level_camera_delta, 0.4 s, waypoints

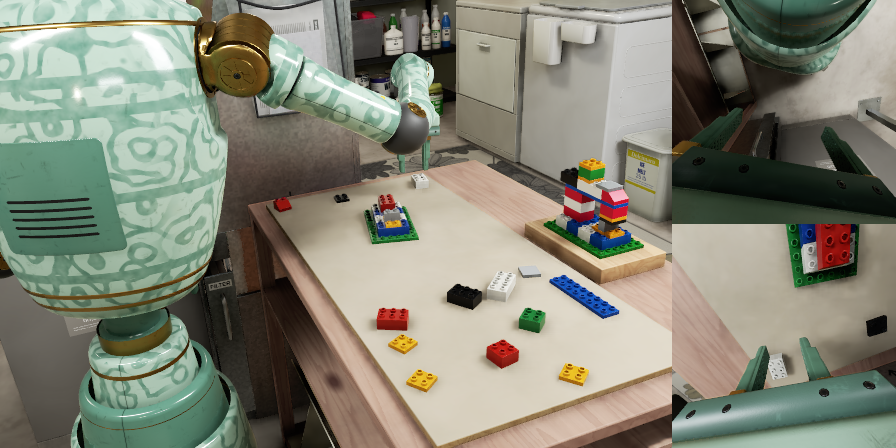R 143 481 1362, -1 100 0, -99 -1 -10, 43. L -420 659 1181, 0 100 0, -100 0 7, 110. Base. Camera 1321, -3 41 91, 100 8 0

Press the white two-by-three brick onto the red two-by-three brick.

R524527575501497499500 L500500500 B500500500
